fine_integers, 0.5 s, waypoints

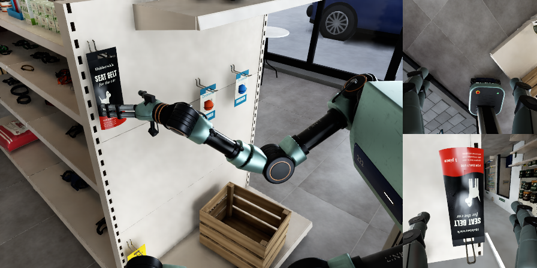R 779 -298 1081, 79 -62 -6, 62 79 1, 126, tips 0 -75 146, 12 74 147, -12 74 147. L 657 239 753, 0 0 -100, 0 -100 0, 126, tips 0 75 145, 12 -74 147, -12 -74 147. Camera 562 550 1494, -2 -85 -53, -100 2 0
77887,-29753,108068,5454,15592,-5037,12610,0,-7495,14555,1152,7375,14669,-1151,7374,14669,65723,23863,75327,-31407,2,33,12610,0,7516,14543,1152,-7410,14652,-1151,-7410,14652

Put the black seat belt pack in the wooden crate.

78579,-30032,107948,5380,15078,-5456,12610,0,-7487,14560,1151,7361,14675,-1152,7361,14675,65694,23818,75360,-31398,3,43,12610,0,7516,14543,1152,-7410,14652,-1151,-7410,14652
